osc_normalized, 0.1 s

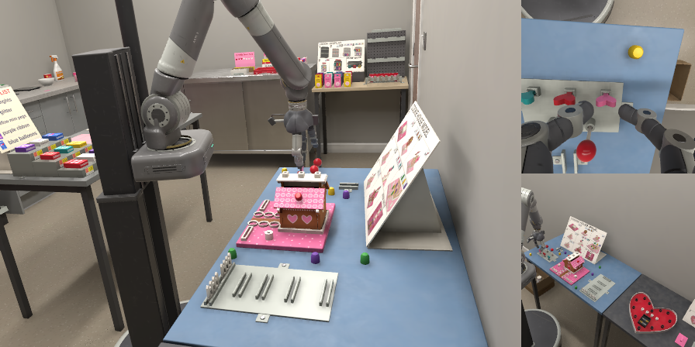R 458 142 73, 1 3 -100, 23 97 4, 31, tips 0 -31 175, 30 123 158, 0 23 177, -30 122 160. Base. Camera 410 -1261 546, -6 94 -34, 100 4 -9

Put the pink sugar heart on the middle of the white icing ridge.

[-0.002, -0.004, -0.039, 0.000, 0.000, 0.000, 0.50, 0.000, 0.000, 0.000, 0.000, 0.000, 0.000, 0.000, 0.000, 0.000, 0.000, 0.000, 0.000, 0.000, 0.000, 0.000]
